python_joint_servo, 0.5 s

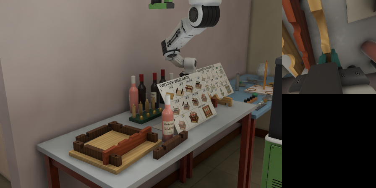R joints 20 61 96 48 -71 -67 111, 680 -442 58, 1 0 -100, 8 100 0, 18. Torso joints 601. Base. Camera -359 1171 619, 65 -71 -27, -74 -67 -3
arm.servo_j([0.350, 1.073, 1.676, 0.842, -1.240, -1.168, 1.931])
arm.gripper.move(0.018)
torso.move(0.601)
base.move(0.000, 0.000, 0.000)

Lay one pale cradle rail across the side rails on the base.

arm.servo_j([0.194, 1.241, 1.665, 1.199, -1.290, -1.365, 1.744])
arm.gripper.move(0.000)
